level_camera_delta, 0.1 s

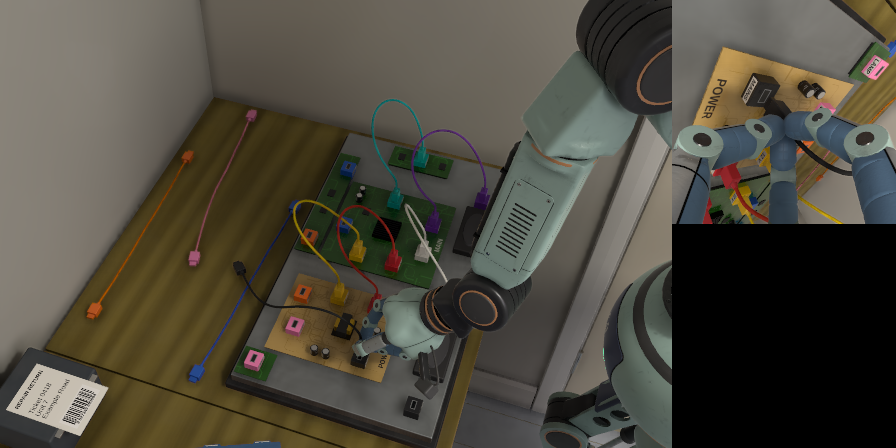R 49 995 627, -56 80 22, -75 -60 27, 0, tips 0 -8 145, 9 3 145, -7 3 145. Base. Camera 1907, 0 76 65, 100 0 0

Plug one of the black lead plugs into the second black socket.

R500505500500501501499t500503498i494499497m506498497
